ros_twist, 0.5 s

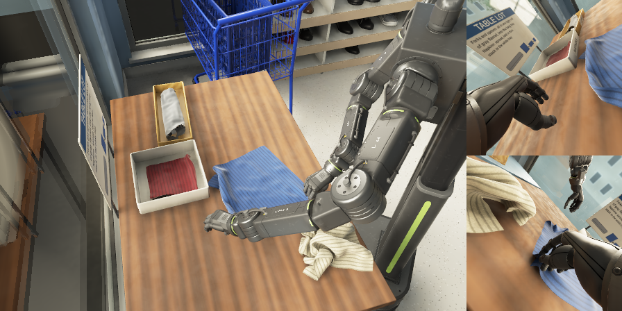R 245 254 817, 10 14 -98, 56 81 18, 0, tips 14 48 102, 19 57 106, 4 35 103, -11 44 102, -24 46 92. L 463 528 888, 20 -4 -98, -96 17 -21, 32, tips 12 -17 105, 18 -62 105, 3 -62 105, -11 -62 102, -23 -64 92. Base. Camera 124 1065 1906, 31 -60 -74, -90 -43 -3

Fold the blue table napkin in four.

right_twist: {linear: {x: 0.000, y: 0.000, z: 0.000}, angular: {x: 0.00, y: 0.00, z: 0.00}}
right_gripper: {position: 0.043}
right_thumb: {thumb_x: -0.003, thumb_y: -0.056, thumb_z: 0.001}
right_index: {index_x: 0.000, index_y: 0.026, index_z: 0.000}
right_middle: {middle_x: -0.001, middle_y: 0.041, middle_z: -0.001}
right_ring: {ring_x: 0.001, ring_y: 0.036, ring_z: -0.002}
right_little: {little_x: 0.005, little_y: 0.036, little_z: -0.003}
left_twist: {linear: {x: 0.000, y: 0.000, z: 0.000}, angular: {x: 0.00, y: 0.00, z: 0.00}}
left_gripper: {position: 0.042}
left_thumb: {thumb_x: 0.000, thumb_y: 0.000, thumb_z: 0.000}
left_index: {index_x: 0.000, index_y: 0.000, index_z: 0.000}
left_middle: {middle_x: 0.000, middle_y: 0.000, middle_z: 0.000}
left_ring: {ring_x: 0.000, ring_y: 0.000, ring_z: 0.000}
left_little: {little_x: 0.000, little_y: -0.003, little_z: 0.000}
cmd_vel: {linear: {x: 0.000, y: 0.000}, angular: {z: 0.000}}
